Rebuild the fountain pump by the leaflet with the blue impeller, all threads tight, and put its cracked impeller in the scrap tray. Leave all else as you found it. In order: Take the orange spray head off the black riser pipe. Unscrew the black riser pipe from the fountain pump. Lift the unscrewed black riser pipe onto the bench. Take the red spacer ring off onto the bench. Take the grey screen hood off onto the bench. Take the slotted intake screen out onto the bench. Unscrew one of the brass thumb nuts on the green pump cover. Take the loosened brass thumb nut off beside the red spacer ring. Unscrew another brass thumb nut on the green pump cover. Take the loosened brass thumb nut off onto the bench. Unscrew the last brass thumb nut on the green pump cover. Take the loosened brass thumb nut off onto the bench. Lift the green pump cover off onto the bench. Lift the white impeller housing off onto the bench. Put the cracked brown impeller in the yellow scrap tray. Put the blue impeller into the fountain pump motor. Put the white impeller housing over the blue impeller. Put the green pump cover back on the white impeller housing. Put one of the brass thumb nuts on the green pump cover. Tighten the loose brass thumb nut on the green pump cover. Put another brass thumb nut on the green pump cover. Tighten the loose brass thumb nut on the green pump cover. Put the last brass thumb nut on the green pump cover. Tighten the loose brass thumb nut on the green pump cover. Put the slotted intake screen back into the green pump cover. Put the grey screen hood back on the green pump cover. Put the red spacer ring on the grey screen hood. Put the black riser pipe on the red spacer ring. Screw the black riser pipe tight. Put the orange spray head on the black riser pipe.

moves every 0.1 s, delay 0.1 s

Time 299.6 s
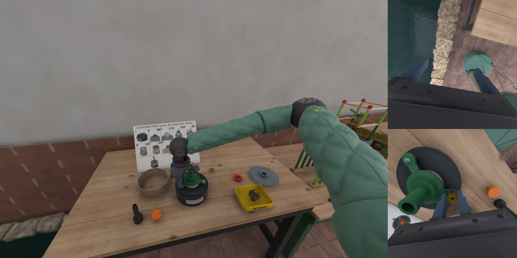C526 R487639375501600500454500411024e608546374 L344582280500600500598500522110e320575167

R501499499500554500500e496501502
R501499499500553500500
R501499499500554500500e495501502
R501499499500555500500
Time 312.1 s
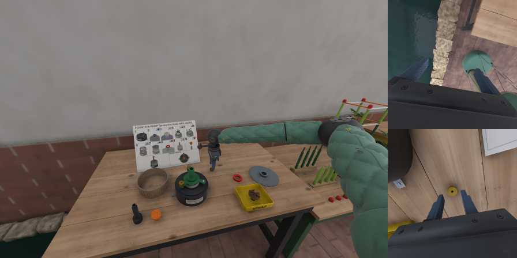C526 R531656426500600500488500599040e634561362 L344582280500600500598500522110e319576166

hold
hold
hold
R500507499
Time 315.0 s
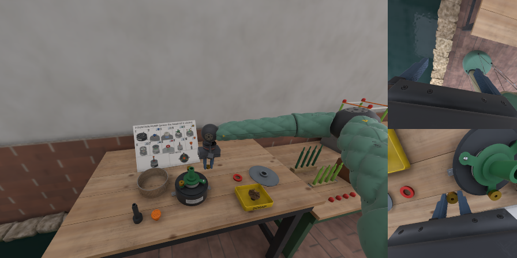C526 R521634398500600500404500471025e637551359 L344581280500600500598500522110e319576167

R490486470500453500500e494493503
R489491468500455500500e493496504
R489498469500461500500e493499505
R493505479500476500500e494503505
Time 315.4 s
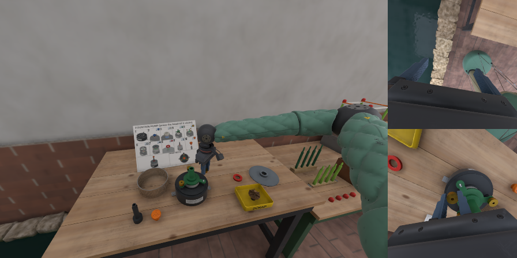C526 R516630385500600501445501416025e637548359 L344581280500600500598500522110e319575167

R498510490499491500500
R500508496
R501503498
hold
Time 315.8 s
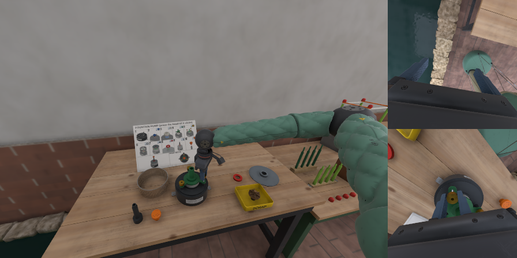C526 R514633381501600500459500409025e635550360 L344581280500600500598500522110e319575167

hold
hold
hold
R501505500
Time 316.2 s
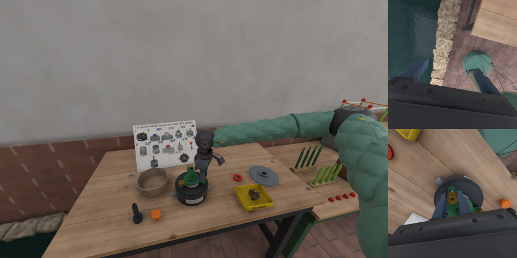C526 R514633381501600500458500409025e635550361 L344581280500600500598500522110e319576167

R502510499
R502511499
R501509499
hold
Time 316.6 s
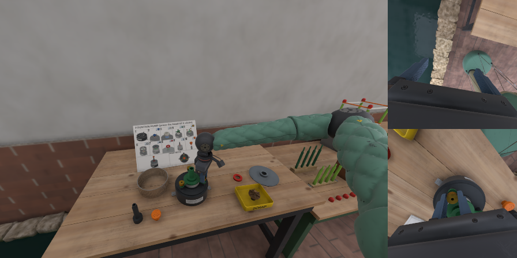C526 R514638381501600499458500409025e635552361 L344581280500600500598500522110e319575167

R501501500501499500500
hold
hold
R501501500501523500500
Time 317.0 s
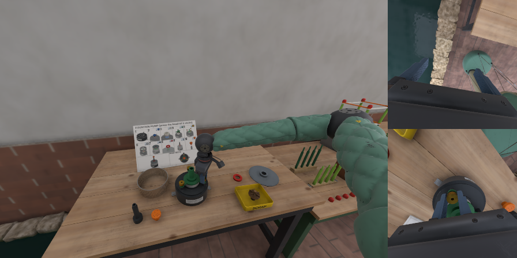C526 R514638381501600500459500409025e635552361 L344581281500600500598500522110e319575167

R501501500501546500500e498502502
R501501500501554500500
R501501500501554500500e498501502
R501501500501556500500
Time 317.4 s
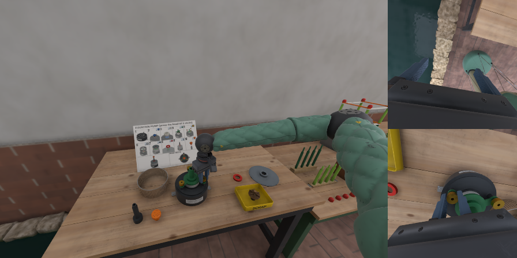C526 R514638381500600499412500452025e635553361 L344582281500600500598500522110e319575167

R501501500501555500500e497502502
R501501500501555500500
R502501500500554500500e496503502
R502501500500556500500
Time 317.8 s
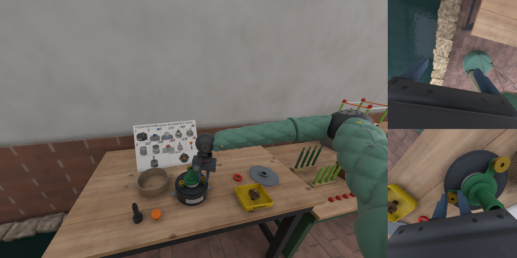C526 R514638381500600499405500531025e635553361 L344581281500600500598500522110e319575167

R502501500500556499500
R502501500500554499500e496502503
R502501500500555500500
R502501500500555500500e497502502
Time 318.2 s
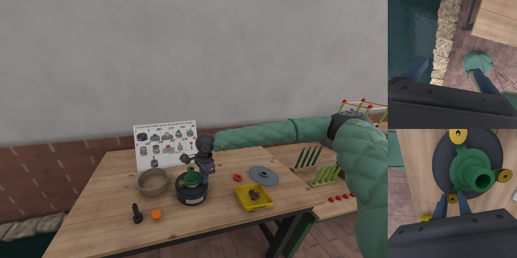C526 R514638381500600500451500587025e636554361 L344581281500600500598500522110e319575167

R502501500500556499500
R502501500500554500500e497502502
R502501499500554500500
R502501499500555500500
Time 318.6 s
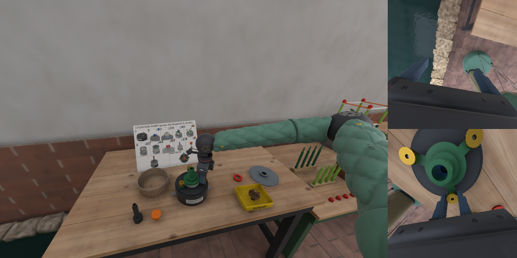C526 R514638381499600500530500595025e636555361 L344582281500600500598500522110e319575167

R502501499500554500500e498503502
R502501499500555500500
R502501499500554500500e498501502
R502501499499554500500
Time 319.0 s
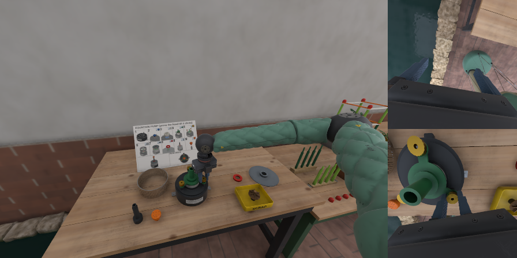C526 R514638381500600501595500531025e636556361 L344582280500600500598500522110e319575167

R502501499500554500500
R501501499500554500500e498503502
R501501499500555500500
R501501499500555500500e496503503
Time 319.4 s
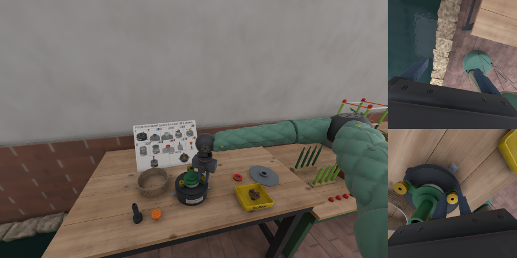C526 R514637381500600500588500452025e636556361 L344581281500600500598500522110e319575167

R501501499500552501500
R501501499500532501500
R501501499500511500500
R501501499500502500500
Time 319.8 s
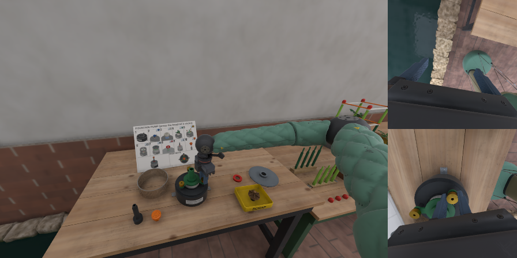C526 R514639381500600500546500411025e636559361 L344583280500600500598500522110e319576167

hold
R501501499500500500511
hold
hold
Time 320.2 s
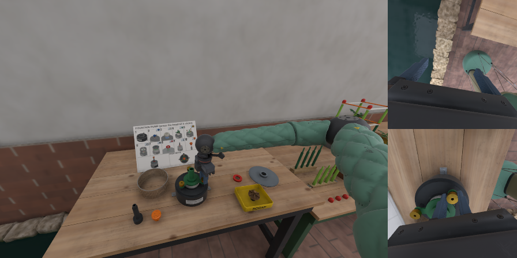C526 R514639381500600500545500411035e636559361 L344582281500600500598500522110e319576167

hold
R501498499500496500500
R501498499500477500500e497498502
R501498499500456501500
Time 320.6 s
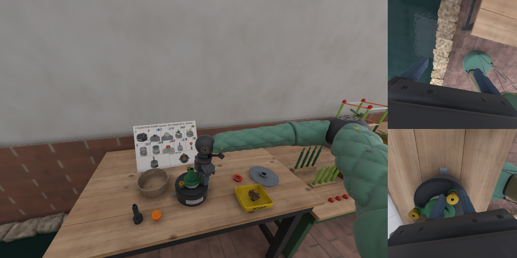C526 R514640381500600500552500414036e636559361 L344582280500600500598500522110e320575166

R501498499500448501500e498498501
R501498500500447500500
R501499499501446500500e497498502
R501499499500445500500
